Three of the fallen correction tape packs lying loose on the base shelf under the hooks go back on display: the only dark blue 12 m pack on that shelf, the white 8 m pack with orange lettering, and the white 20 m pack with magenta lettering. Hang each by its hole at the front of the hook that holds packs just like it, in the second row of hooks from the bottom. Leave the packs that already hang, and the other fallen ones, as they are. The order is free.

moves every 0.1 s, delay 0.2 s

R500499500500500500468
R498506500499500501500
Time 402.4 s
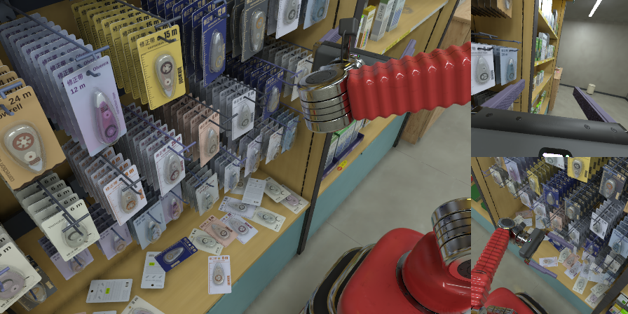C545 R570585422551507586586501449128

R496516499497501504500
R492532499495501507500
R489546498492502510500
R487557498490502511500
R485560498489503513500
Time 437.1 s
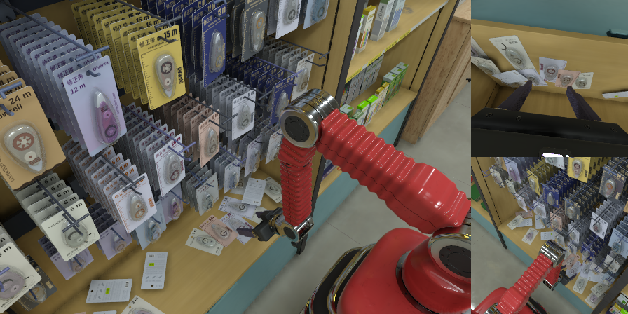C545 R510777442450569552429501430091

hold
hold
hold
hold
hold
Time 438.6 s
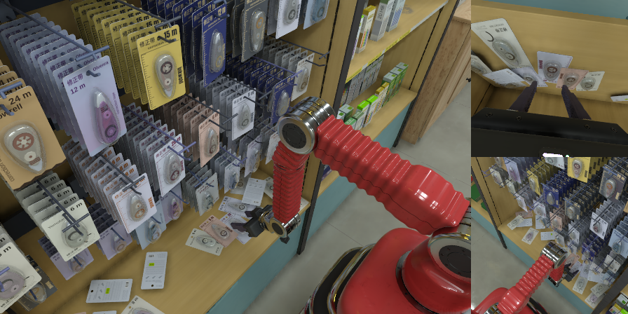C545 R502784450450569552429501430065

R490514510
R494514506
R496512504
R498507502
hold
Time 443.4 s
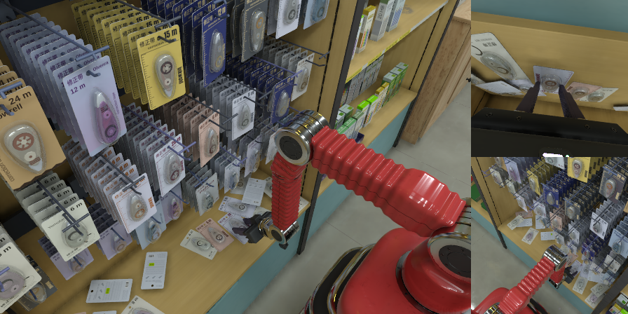C545 R502794451449569551429501429047

R500499499
hold
hold
R500499500500500500497
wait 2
R505499494
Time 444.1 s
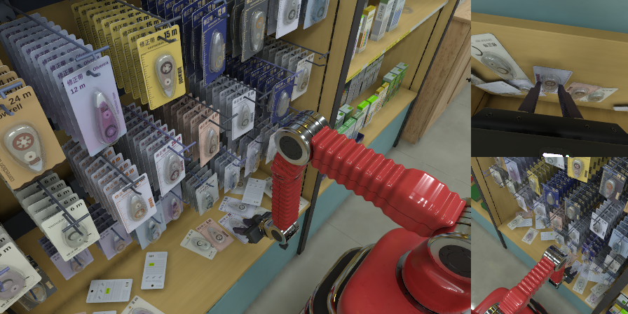C545 R502794451449569551429501429045

R510499488
R515498482
R517498480
R519496479
R518492480
R514479484
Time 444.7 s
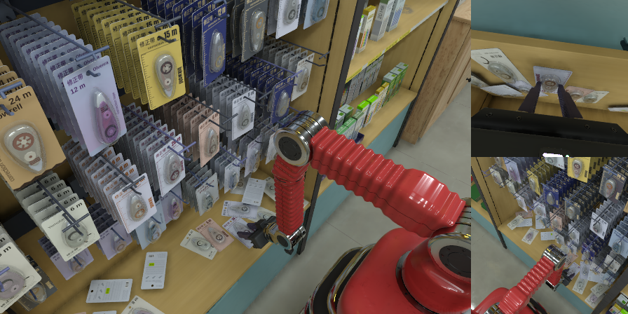C545 R507794445449569551429501429044

R509467489
R505466494
R503475496
R502487498
hold
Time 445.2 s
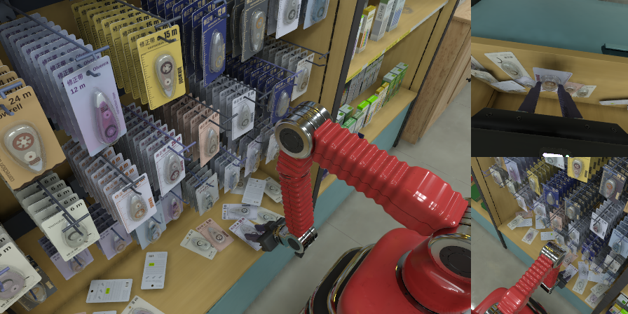C545 R513784437449569551429501429044

hold
hold
R498493492501501500500
R496485483
R494474470502502499500
R492466463503503499500
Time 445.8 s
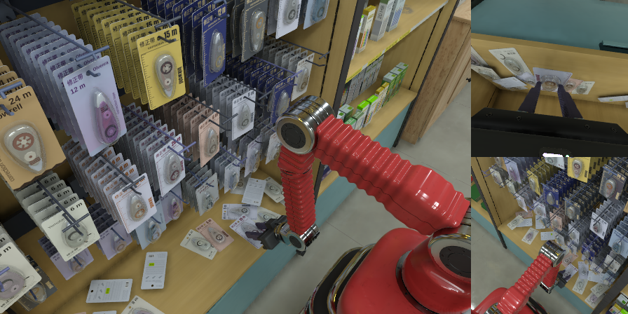C545 R514781437449569551429501429044

R491462456504503498500
R492461456505502498500
R493461455505502498500
R493461454504502498500
R493461453504503499500
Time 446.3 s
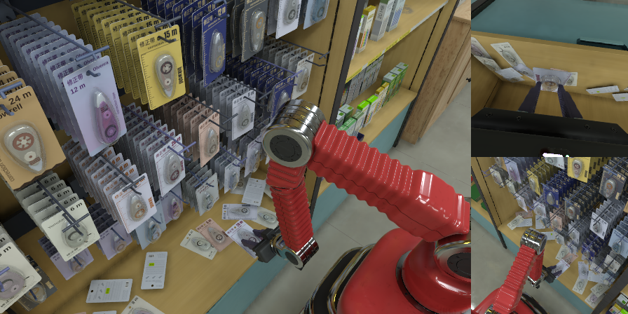C545 R510766420453568556426505432044

R494462453504502500500
R495463453505502502500
R496462454506501503500
R497460455507501505500
R497457457508500507500
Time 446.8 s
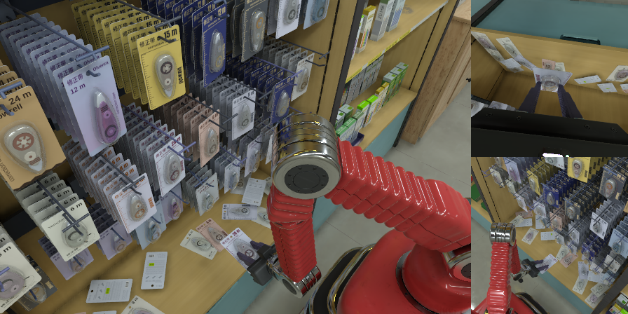C545 R507747397456564563424512436044

R496453461510500510500
R495448465512499512500
R493446472513499514500
R492444479514498515500
R490444485514498516500
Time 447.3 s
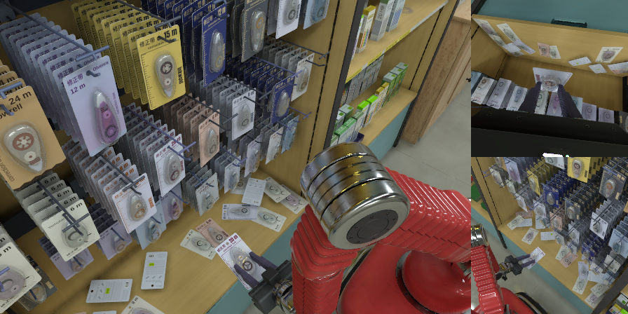C545 R505724374449547572422511438044

R489443489514497516500
R487442492514497517500
R487441495514497517500
R485439497514497517500
R484438499514497517500
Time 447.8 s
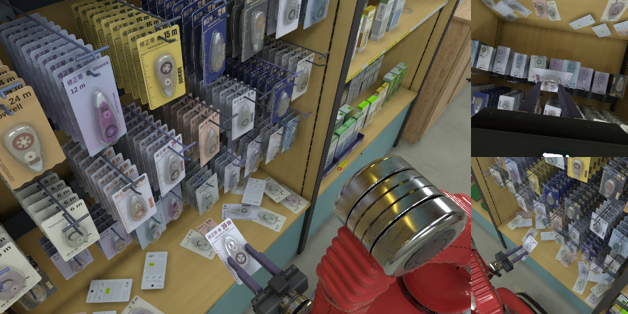C545 R500696366438514577423505437044

R483436502513497517500
R483436503513496517500
R484436505513497516500
R485440505513497515500
R488451504510497512500
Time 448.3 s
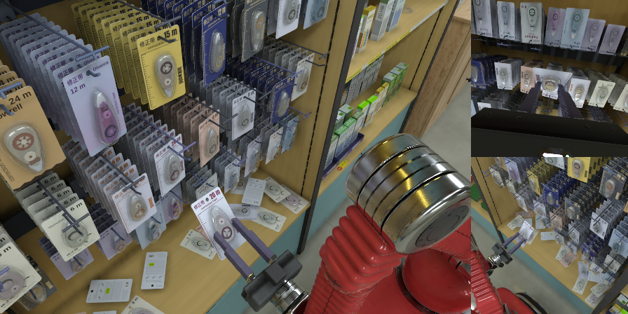C545 R493666365435480573426499433044

R491465502507497508500
R495481500504498504500
R498492500
R500498500501500501500
R500499501
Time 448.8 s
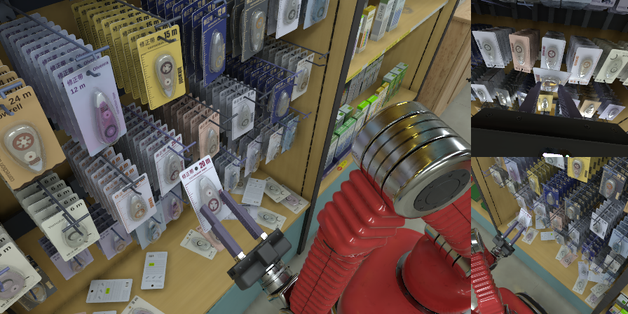C545 R488646367437460566429496430044

hold
R498499504
R496497510
R493497513
R492497512
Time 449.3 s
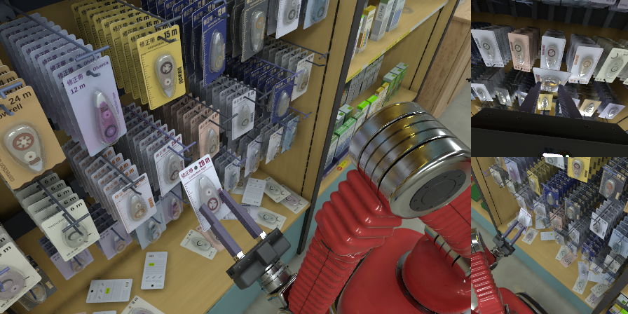C545 R487645367437458566429496430044

R492499510
R492501508500500501500
R492503506500501502500
R492504505
R493504505500501502500
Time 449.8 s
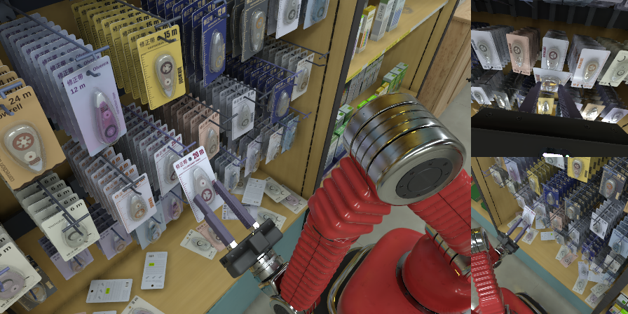C545 R484645373438458566429496430044

R492504507
R491503509501500501500
R489503512502499500500
R489503513503498499500
R489502513502498498500
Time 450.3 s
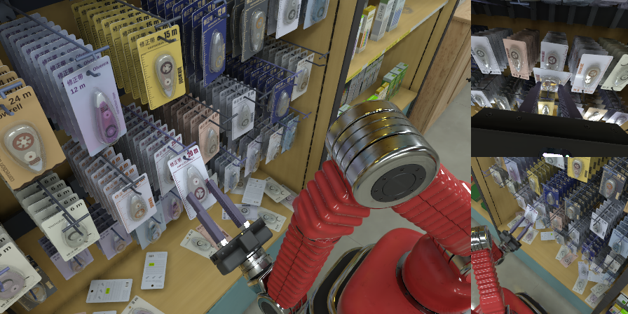C545 R479647376440456566428494431044

R489502513502498498500
R490502512502498499500
R493502509
R497500504
R499499501500499500500
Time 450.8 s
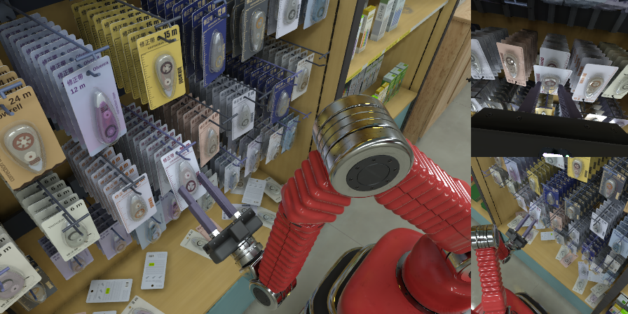C545 R474649383437454563430499428044

hold
hold
R500499499500500500535
hold
hold
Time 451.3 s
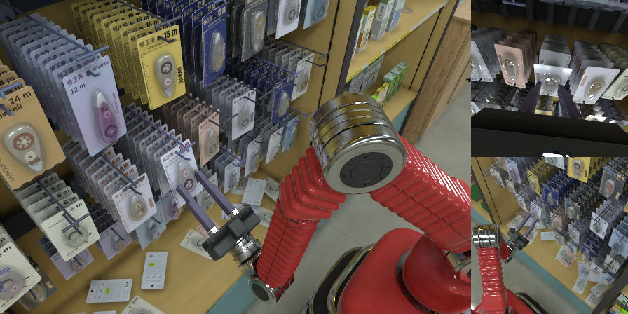C545 R473649384436454562431499428044

hold
hold
hold
hold
hold
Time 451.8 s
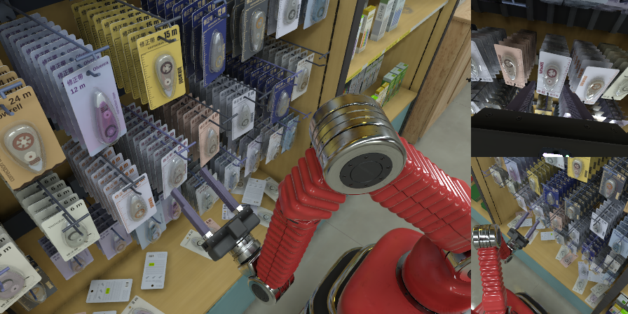C545 R473649384436454562431499428074

R502499499
R506500495499501498500
R512502489497501497500
R520501480496500497500
R527499473497499497500
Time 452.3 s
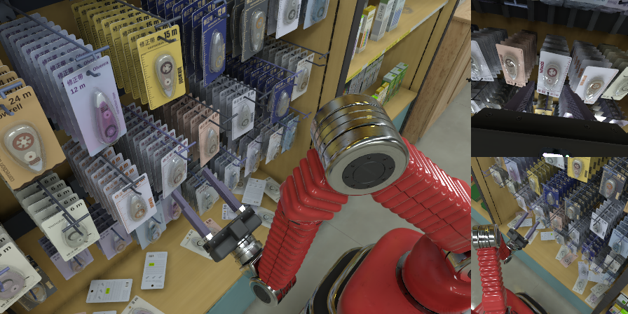C545 R474650382436456563430499428079

R531497468498499497500
R531497468498500498500
R524497474498501499500
R517498482498501499500
R508498491
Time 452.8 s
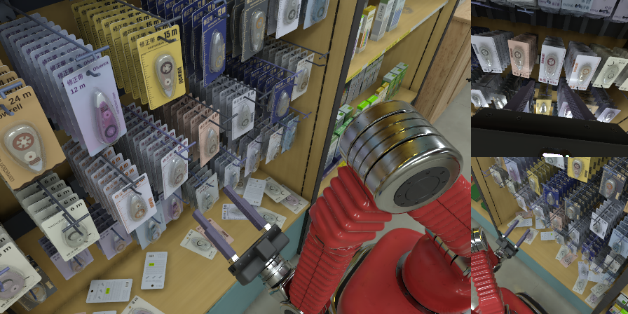C545 R488650368433462564431499427079

hold
hold
hold
hold
hold
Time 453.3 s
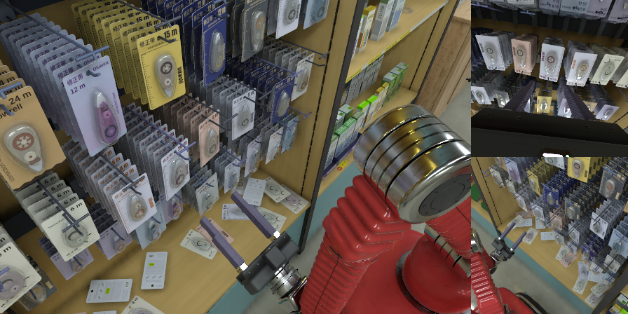C545 R491649365433463565431499428079

hold
hold
hold
hold
hold
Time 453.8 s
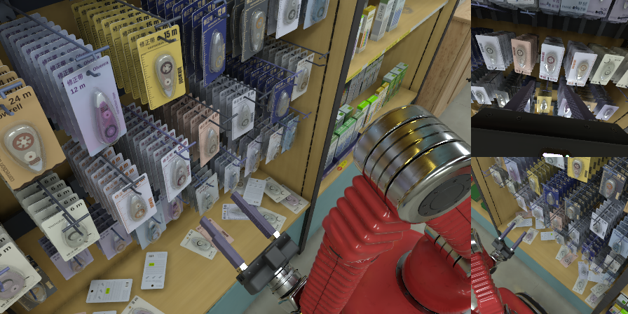C545 R491649365433463565431499428079

hold
hold
hold
hold
hold
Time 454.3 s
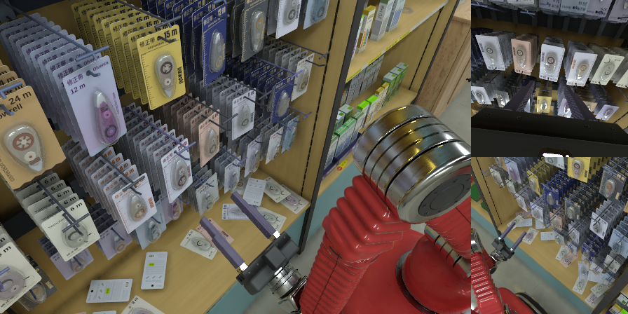C545 R491649365433463565431499428079

hold
hold
hold
hold
hold
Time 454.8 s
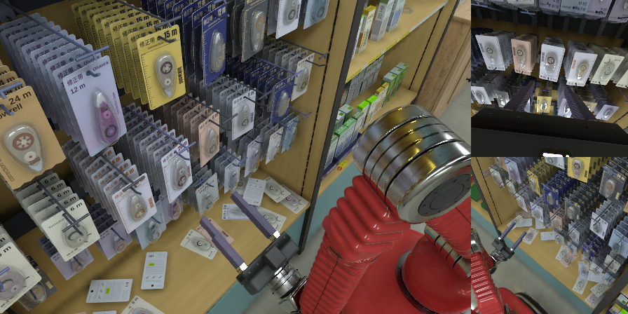C545 R491649365433463565431499428079

hold
hold
hold
hold
hold
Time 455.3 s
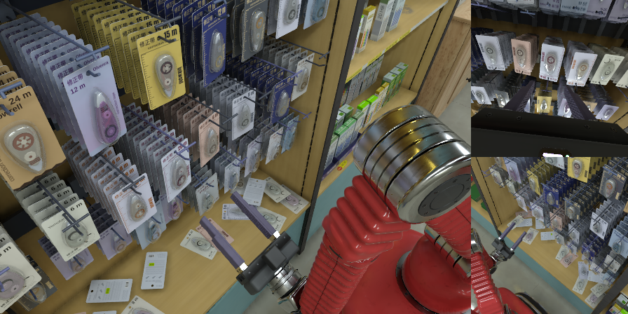C545 R491649365433463565431499428079

hold
hold
hold
hold
hold
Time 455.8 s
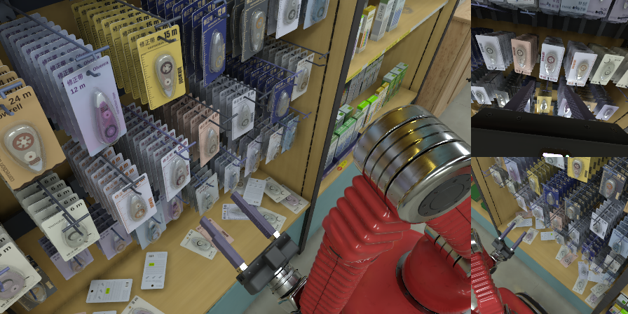C545 R491649365433463565431499428079

hold
hold
hold
hold
hold
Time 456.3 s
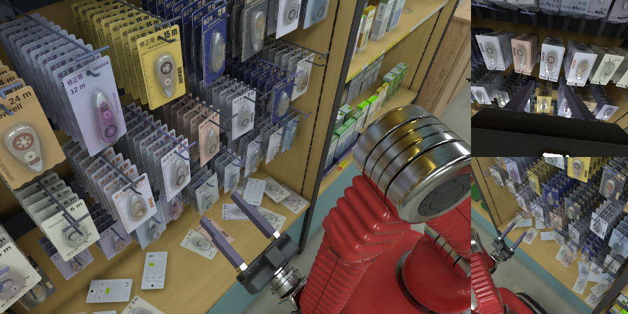C545 R491649365433463565431499428079

hold
hold
hold
hold
hold
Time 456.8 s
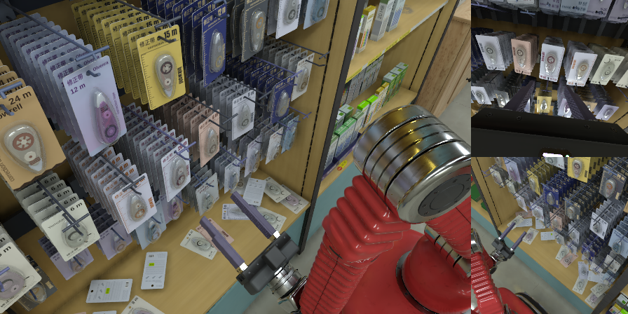C545 R491649365433463565431499428079

hold
hold
hold
hold
hold
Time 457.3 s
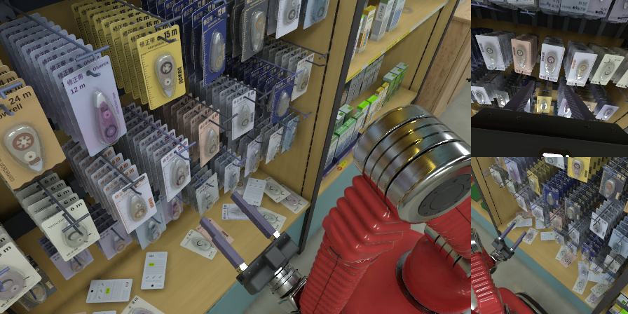C545 R491649365433463565431499428079

done
